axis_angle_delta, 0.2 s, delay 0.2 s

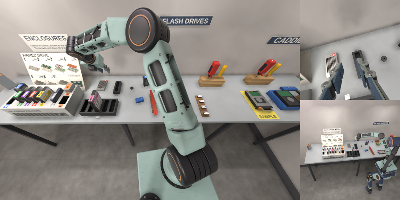R 636 337 233, 56 -8 -83, -15 -99 0, 35. Base. Head -9 53. Camera -6 124 689, 60 -9 -79, -15 -99 0

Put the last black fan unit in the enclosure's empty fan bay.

position: 0.5 -3.7 0.2; rotation: -0.03 0.00 1.00 2.9; gripper: 4.6
base: 0.0 0.0 0.0
